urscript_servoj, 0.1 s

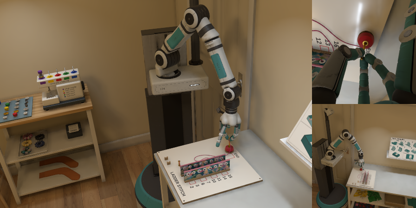R joints -35 36 117 -11 26 -13, 456 256 85, 8 -5 -100, 52 85 0, 5, tips 0 -11 146, 105 -34 137, 6 7 145, -7 9 146, -102 -33 138. Torso joints 738. Base. Camera 1838 -166 1095, -88 4 -48, 9 99 -9
servoj([-0.6157, 0.6247, 2.0364, -0.1925, 0.4485, -0.2355])
rq_move(247)
set_thumb([0.000, -0.011, 0.146])
set_index([0.105, -0.034, 0.137])
set_middle([0.006, 0.007, 0.145])
set_ring([-0.007, 0.009, 0.146])
set_little([-0.102, -0.033, 0.138])
set_torso([0.738])
set_base([0.000, 0.000, 0.0000])

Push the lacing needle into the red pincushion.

rq_move(231)
set_thumb([0.000, -0.015, 0.147])
set_index([0.109, -0.036, 0.133])
set_middle([0.009, 0.012, 0.147])
set_ring([-0.009, 0.012, 0.147])
set_little([-0.112, -0.037, 0.130])
